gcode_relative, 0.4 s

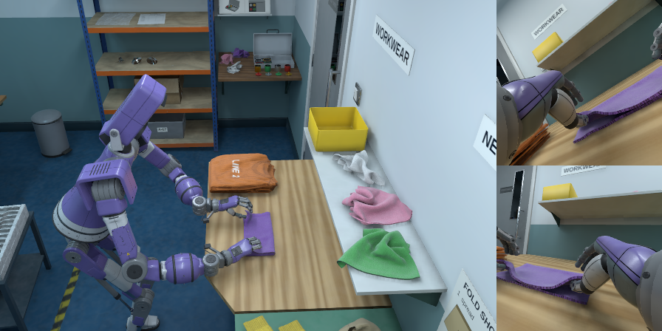R 596 -124 823, 52 64 -56, 73 0 68, 31, tips 15 24 124, 21 70 125, 4 70 126, -12 70 122. L 583 75 831, 79 0 -62, -62 0 -79, 31, tips 15 -24 124, 21 -70 125, 4 -69 125, -13 -70 122. Base. Camera 511 -1472 2141, 4 83 -56, 100 -4 1

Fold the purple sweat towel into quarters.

T1 G91 G1 X-0.9 Y-2.7 Z0.1 A0.0 B0.0 C0.0 S30.5
T2 G91 G1 X-2.6 Y0.4 Z0.4 A0.0 B0.0 C0.0 S30.4
